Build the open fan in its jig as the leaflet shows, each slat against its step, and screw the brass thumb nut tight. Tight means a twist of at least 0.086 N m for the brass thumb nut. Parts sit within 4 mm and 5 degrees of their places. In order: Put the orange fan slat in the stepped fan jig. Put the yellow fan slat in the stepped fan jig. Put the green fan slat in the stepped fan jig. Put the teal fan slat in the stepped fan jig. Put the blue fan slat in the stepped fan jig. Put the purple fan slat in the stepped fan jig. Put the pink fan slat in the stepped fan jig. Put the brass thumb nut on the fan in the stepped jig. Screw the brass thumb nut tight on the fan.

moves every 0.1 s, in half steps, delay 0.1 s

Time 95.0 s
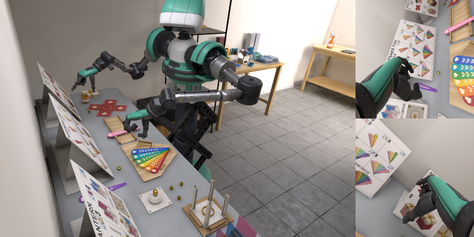C530 R379636553475595483427470439072t515488623i515606624m506544575r490540567l479539559e436637650 L466638448479595478593512464019t516477606i517429608m507457574r490460566l478461559e575590470

B510570534
B510569534
B510568533
B510566532
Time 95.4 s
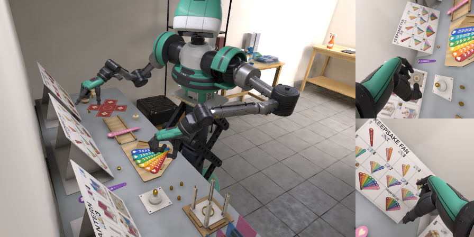C530 R402636508477595481434470431072t515488623i515606624m506544575r490540567l479539559e448637608 L500638414482595476596512475019t516477606i517429608m507457574r490460566l478461559e609590446

B510564531
B510561530
B509557528
B508552525
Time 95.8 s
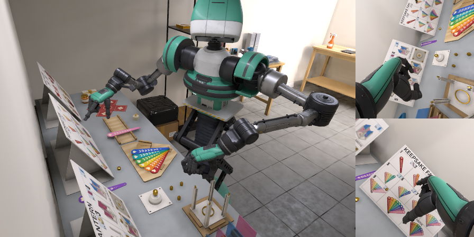C530 R423636475478595479441470425072t515488623i515606624m506544575r490540567l479539559e460637579 L529638390484595474598512483019t516477606i517429608m507457574r490460566l478461559e635590432

B507547523
L499498504500500500500 B507541520
B506536517
B505530514
